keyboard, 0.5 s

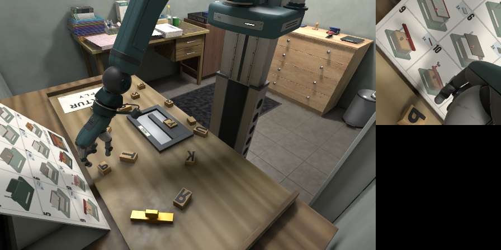R -246 468 425, 0 100 1, -68 1 -74, 27, tips 15 17 124, 15 76 125, 7 43 74. Camera 534, 3 62 79, 100 -4 0

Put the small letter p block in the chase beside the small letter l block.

> d8 f35 s3 k1 x12 thumb 0 9 0 index 0 -10 0
